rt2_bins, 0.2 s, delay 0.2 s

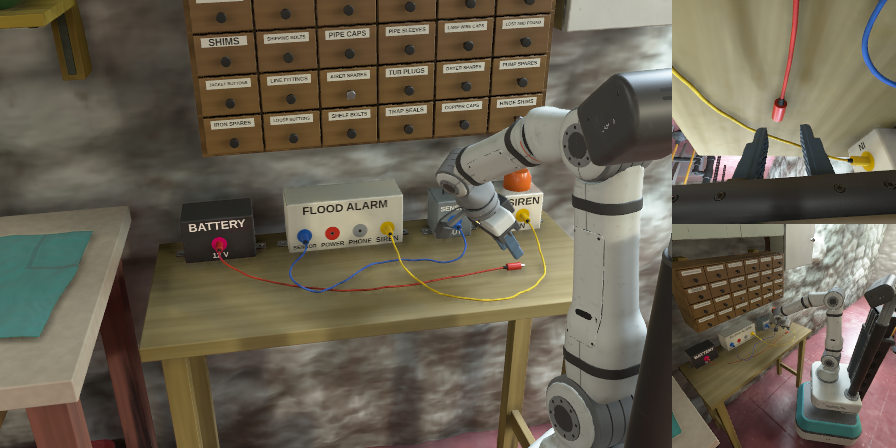R 390 -240 51, -17 -54 -82, 95 -31 0, 32. Base. Camera -293 785 694, 69 -58 -44, -66 -75 -3

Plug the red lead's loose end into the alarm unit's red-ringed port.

0 128 128 128 128 128 128 180 128 128 128
